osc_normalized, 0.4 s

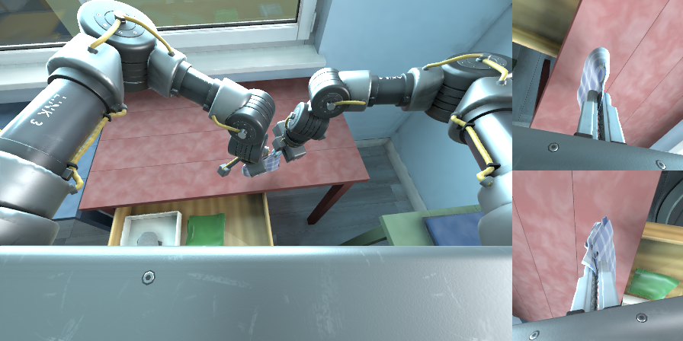R 496 -68 939, 20 27 -94, -88 -38 -29, 4. L 461 10 939, 34 -4 -94, 88 37 30, 4. Base. Head 0 61. Camera 117 -1 1514, 48 0 -88, 0 -100 0

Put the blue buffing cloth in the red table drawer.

[0.000, 0.000, 0.000, 0.000, 0.000, 0.000, 1.00, 0.000, 0.000, 0.000, 0.000, 0.000, 0.000, 1.00, -0.097, -0.010, 0.354, 0.000, 0.000]
